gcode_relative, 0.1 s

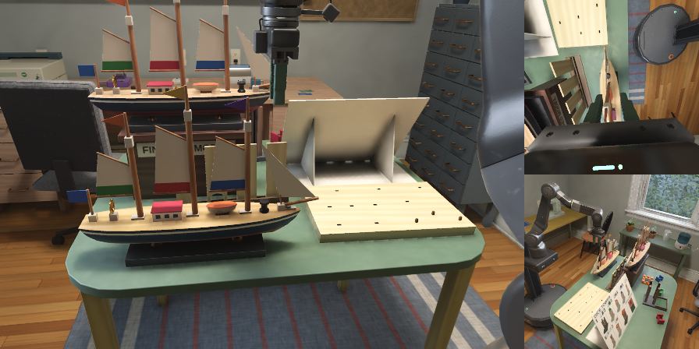R 565 140 357, 0 1 -100, -100 6 0, 32. Base. Camera -97 303 524, 88 -18 -44, -19 -98 2

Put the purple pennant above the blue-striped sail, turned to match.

G91 G1 X-12.7 Y-16.9 Z4.8 A-0.2 B0.1 C0.0 S71.6
